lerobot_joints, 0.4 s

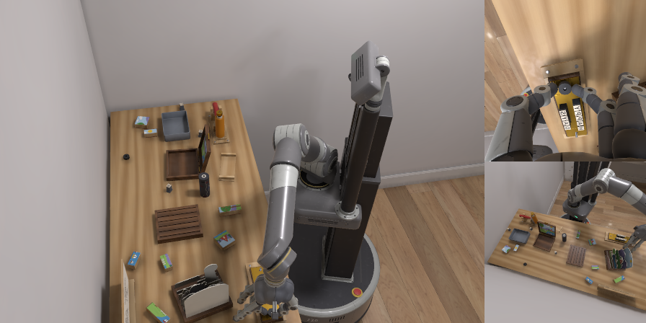R joints -60 37 31 72 -46 91 60, 178 628 51, 0 0 -100, 100 6 0, 25, tips 0 -26 175, 30 104 173, 0 22 178, -30 96 176. Torso joints 515. Base. Camera 175 1389 1433, 9 -70 -71, -99 -14 1
{"j1.pos": -60.4, "j2.pos": 37.4, "j3.pos": 31.1, "j4.pos": 71.7, "j5.pos": -45.5, "j6.pos": 90.6, "j7.pos": 60.3, "grip.pos": 17, "thumb_x.pos": 0.0, "thumb_y.pos": -26.4, "thumb_z.pos": 175.3, "index_x.pos": 30.3, "index_y.pos": 103.6, "index_z.pos": 173.0, "middle_x.pos": 0.0, "middle_y.pos": 22.3, "middle_z.pos": 177.8, "ring_x.pos": -30.3, "ring_y.pos": 95.5, "ring_z.pos": 175.9, "t1.pos": 514.7, "forward.pos": 0.0, "left.pos": 0.0, "turn_left.pos": 0.0}

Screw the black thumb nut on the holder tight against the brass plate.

{"j1.pos": -58.9, "j2.pos": 38.0, "j3.pos": 34.3, "j4.pos": 70.8, "j5.pos": -48.3, "j6.pos": 92.4, "j7.pos": 37.5, "grip.pos": 19, "thumb_x.pos": 0.0, "thumb_y.pos": -26.3, "thumb_z.pos": 175.2, "index_x.pos": 30.3, "index_y.pos": 122.4, "index_z.pos": 158.9, "middle_x.pos": 0.0, "middle_y.pos": 25.4, "middle_z.pos": 177.8, "ring_x.pos": -30.3, "ring_y.pos": 121.7, "ring_z.pos": 159.4, "t1.pos": 514.7, "forward.pos": 0.0, "left.pos": 0.0, "turn_left.pos": 0.0}
